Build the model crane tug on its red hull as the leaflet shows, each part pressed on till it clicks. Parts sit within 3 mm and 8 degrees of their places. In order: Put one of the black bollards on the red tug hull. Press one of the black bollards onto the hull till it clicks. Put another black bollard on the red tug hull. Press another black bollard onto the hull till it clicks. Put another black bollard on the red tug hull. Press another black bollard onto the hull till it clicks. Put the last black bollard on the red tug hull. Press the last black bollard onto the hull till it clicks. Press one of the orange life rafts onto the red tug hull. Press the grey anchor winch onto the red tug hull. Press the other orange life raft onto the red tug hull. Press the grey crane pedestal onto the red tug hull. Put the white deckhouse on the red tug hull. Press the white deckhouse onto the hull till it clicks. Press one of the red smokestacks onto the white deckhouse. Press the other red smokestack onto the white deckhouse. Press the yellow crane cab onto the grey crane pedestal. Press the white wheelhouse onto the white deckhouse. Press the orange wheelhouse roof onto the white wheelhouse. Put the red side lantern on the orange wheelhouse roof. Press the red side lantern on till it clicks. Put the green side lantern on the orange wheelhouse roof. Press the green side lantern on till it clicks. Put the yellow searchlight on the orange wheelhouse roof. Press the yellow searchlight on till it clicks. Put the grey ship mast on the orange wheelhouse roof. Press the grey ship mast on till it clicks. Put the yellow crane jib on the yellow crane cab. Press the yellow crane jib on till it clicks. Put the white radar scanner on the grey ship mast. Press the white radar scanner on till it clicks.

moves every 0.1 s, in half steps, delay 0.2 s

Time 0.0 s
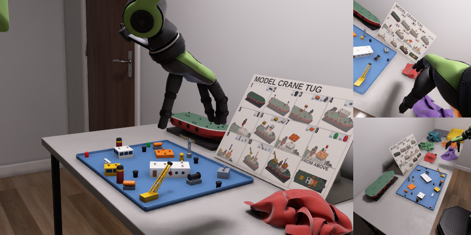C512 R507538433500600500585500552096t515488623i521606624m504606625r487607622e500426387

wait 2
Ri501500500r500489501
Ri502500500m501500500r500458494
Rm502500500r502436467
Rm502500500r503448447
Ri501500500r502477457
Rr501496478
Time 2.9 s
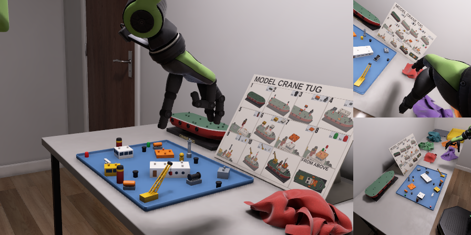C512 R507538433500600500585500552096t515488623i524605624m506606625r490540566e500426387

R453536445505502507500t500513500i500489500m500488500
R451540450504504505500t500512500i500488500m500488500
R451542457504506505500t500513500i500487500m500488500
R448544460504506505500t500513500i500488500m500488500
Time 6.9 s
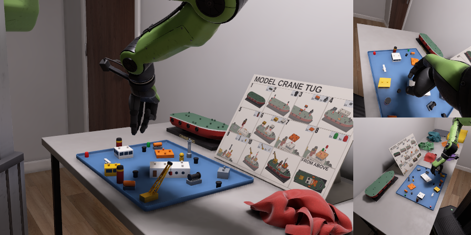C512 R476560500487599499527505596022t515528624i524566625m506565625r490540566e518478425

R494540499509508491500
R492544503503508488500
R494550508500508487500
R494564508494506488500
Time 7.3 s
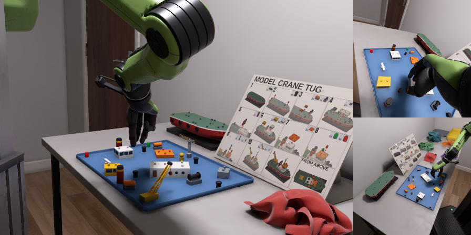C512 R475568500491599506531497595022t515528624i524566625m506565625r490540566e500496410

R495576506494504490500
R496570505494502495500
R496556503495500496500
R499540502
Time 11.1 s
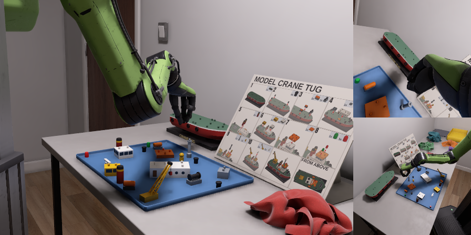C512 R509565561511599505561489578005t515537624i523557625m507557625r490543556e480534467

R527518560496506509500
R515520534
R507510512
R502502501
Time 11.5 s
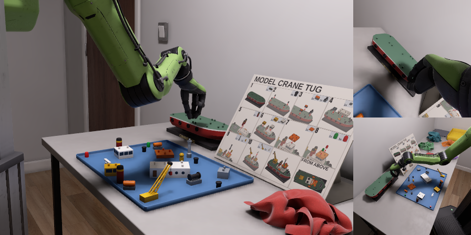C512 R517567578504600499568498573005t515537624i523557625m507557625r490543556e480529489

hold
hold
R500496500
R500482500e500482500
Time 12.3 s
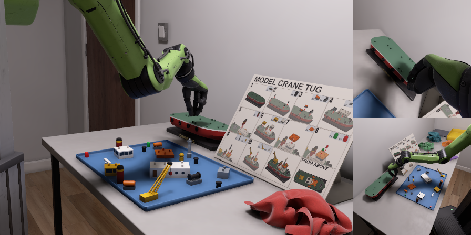C512 R518563579503600499568498573005t515537624i523557625m507557625r490543556e480525491

R502458501e500456500
R500476500e498466499
hold
hold
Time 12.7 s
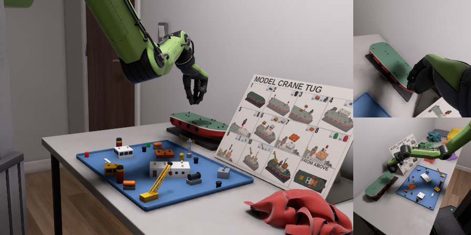C512 R518553579503600499568498573005t515537624i523557625m507557625r490543556e480515491

hold
hold
hold
Rt501509497i500496499 B504500503
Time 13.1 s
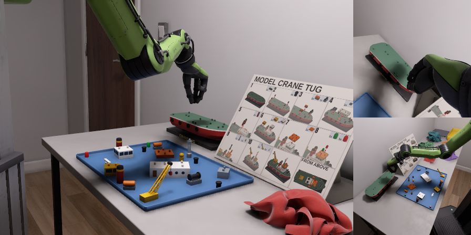C512 R517553579503600499568498573005t515537624i523557625m507557625r490543556e480513491

B516500511
B532501523
B545501533
R500508513 B553502538
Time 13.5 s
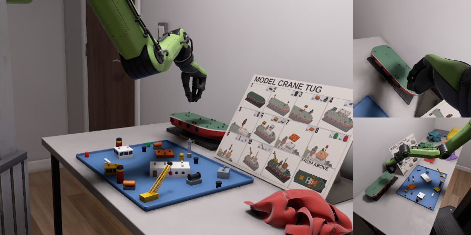C512 R514552588503600500566498576004t516537624i524557625m507557625r490543556e480513499

B554502539
B549502535
B536501525
B519500513
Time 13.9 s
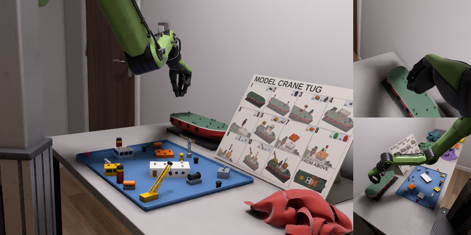C512 R504553620503600499558499582004t516537624i524557625m507557625r490543556e478513522

R501494491
hold
hold
hold
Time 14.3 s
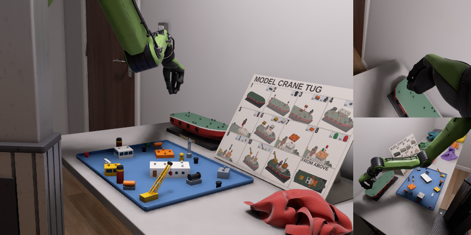C512 R499553630503600499555499584004t516537624i524557625m507557625r490543556e476513536

hold
hold
hold
R500502497
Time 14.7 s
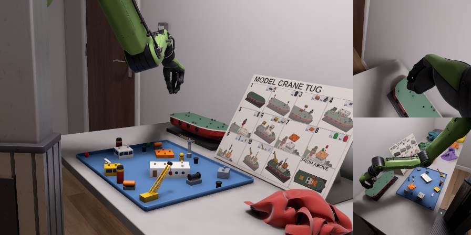C512 R499553630503600499555499584004t516537624i524557625m507557625r490543556e476513536

R501528498t501513496i498494498m499493497
R504558498500500503500t502515494i498492497m499492496
R506574499t502516494
R504572498500500503500i498491497
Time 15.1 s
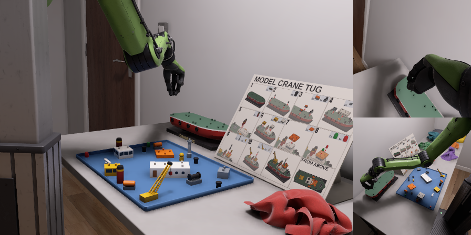C512 R499557629503600500555499584004t516538624i524557625m506556625r490543556e476513536

R502556497500500503500m500493497
R501540498
R500526500502500501500
R500516500
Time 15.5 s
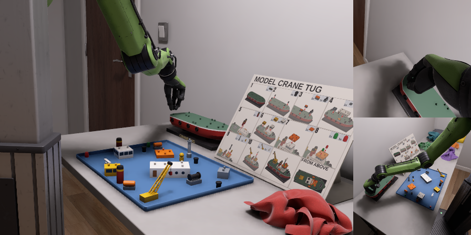C512 R500570629500600500555500584003t516539624i524557626m506556625r490543556e474514536

R500508500
hold
hold
R500494500t500514495i498492497
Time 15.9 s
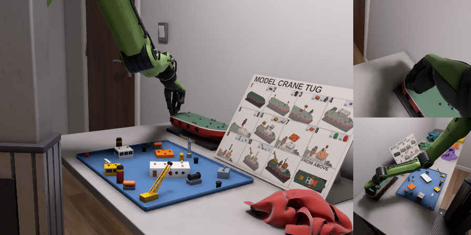C512 R500573629500600501555500584003t516538624i524557626m506556625r490543556e474514536

R500484500t500512496i498493497m499495498
R500484500t500510496
Rt500510497
Rt501509497i499494498m500496499
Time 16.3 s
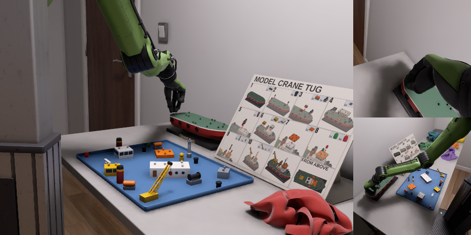C512 R500571629500600500555500584003t516538624i524557625m506556625r490543556e474514536

hold
Rt501511496i499494498
R502506501t501515495i498492497m500493497
R504512501
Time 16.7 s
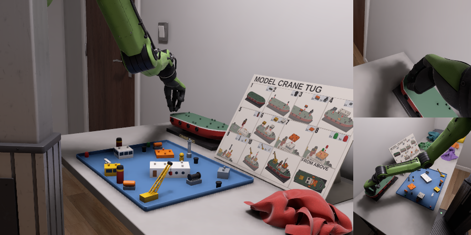C512 R500571629500600500555500584004t515538624i524557625m506556626r490543556e474514536

R503514502i498491497
R502510501t502515495
hold
hold
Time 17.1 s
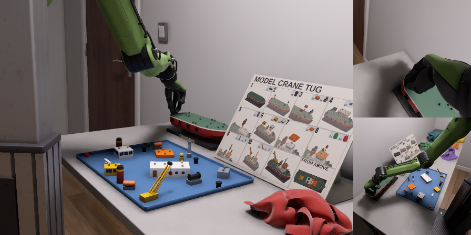C512 R501573629500600500555500584003t515538624i524557625m506556625r490543556e474514536

R500492500t501513495i498492497m500494497
R500484500498500499500t501511496i498493497m500495497
R500484500t501510497m500496498
Rt501509497i498494498
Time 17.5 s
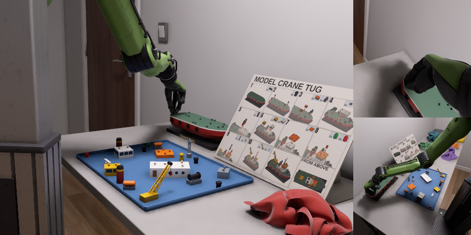C512 R501572629500600500555500584002t515539624i525557625m506555625r490543556e474514536

hold
Rt501509497m500497498
Rt501511496m500496498
R498506499t502515495i498491497m500494497
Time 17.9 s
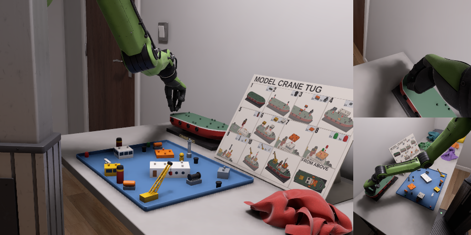C512 R501571629501600500555500584003t515538624i525557625m506556625r490543556e475514536

R500514497t502515494m500493497
R500516497i497490496
R498510499
hold
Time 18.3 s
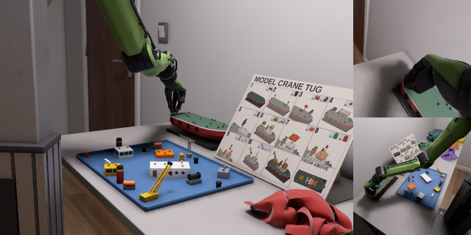C512 R501573629501600500555500584002t515539624i525557625m506556625r490543556e474514536

R500502500500500500500
hold
hold
Rt501512496i498492497m500495498
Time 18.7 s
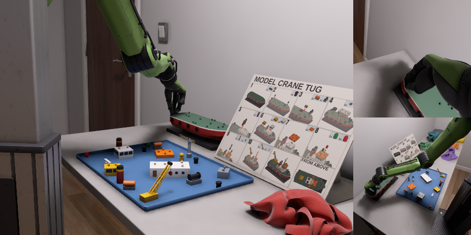C512 R501573629500600500555500584003t515538624i524557625m506555625r490543556e474514536

Rt500504499i499497499m500498499
Rt500499500i500501500m500501500
Rt500498500i500502500m500502500
Rt500497500i500503500m500503500
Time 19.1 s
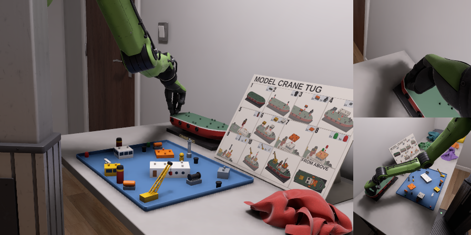C512 R501573629500600500555500584004t515537624i524557625m506556625r490543556e474514536

Rt500496500i500504500m500504500
Rt500495500i500505500m500506500r500498504
Ri500503500r500497506
Rt500498500r500498507
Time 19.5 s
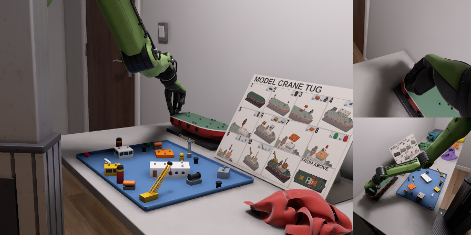C512 R501573629500600500555500584012t515533624i524561625m506560625r490543556e474514536

Rr500499506
R498496499
R498480499500502500500r500500503
R503466502500504500500
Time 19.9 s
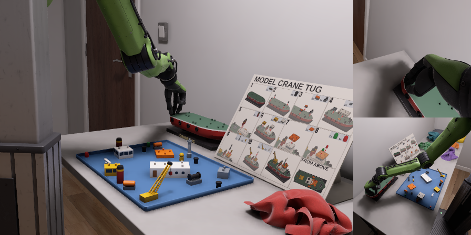C512 R501573629500600500555500584018t515531624i524563625m506563625r490541564e474514536

R516472516500506500500r500500501
R525488527
R518502523500502500500
R508506510
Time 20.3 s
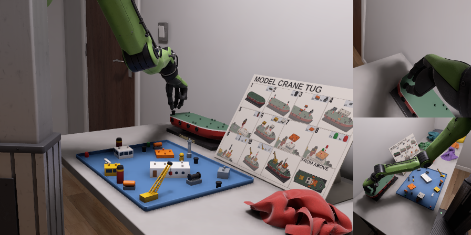C512 R502568631500600500557500582018t515531624i524563625m506563625r490541566e475513537

R501508498
R501508496
R501510496
R501512496
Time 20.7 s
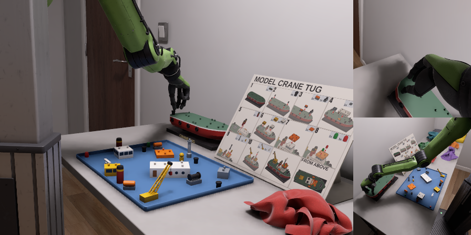C512 R504570633500600500557500582018t515531624i524563625m506563625r490540566e475511541

R501516496
R502520494
R505524493t500499501
R506526492t500498501
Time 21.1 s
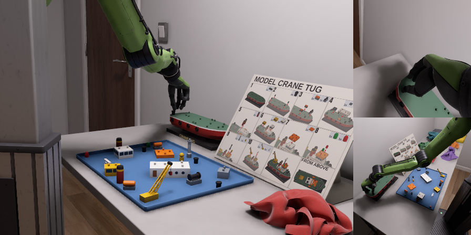C512 R504570632500600501557499582017t515532624i524563625m506563625r490540566e475511540

R506526492
Rt500497501
Rt501497501
hold
R507522493t501496502
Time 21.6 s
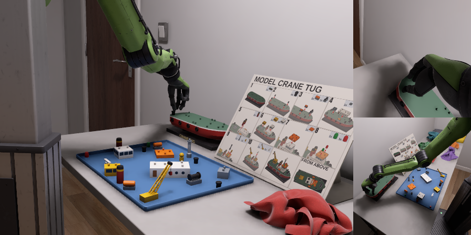C512 R504570632500600501557499582016t514532624i524563625m506563625r490540566e475511541

R506506499
R504488501t501495502
R500470493t502495501
R497458476502500497500t501499500
R490464449505498493500t500502499
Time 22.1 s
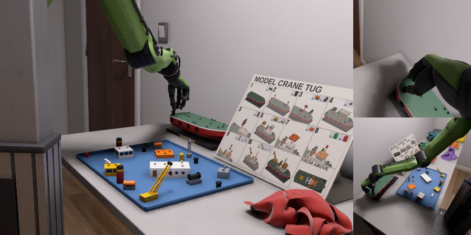C512 R504569633500600499558500582019t515529625i524563625m506563625r490540566e475511541

R482478429506494492500
R474494416506490492500
R468502407507488493500
R461506402505488496500
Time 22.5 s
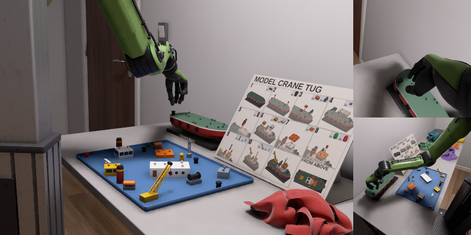C512 R502562621505600503555495583018t516530625i524563625m506563625r490540566e478516528

R459508402502486497500
R456512403501486498500
R455514405500486500500
R453514406497486500500
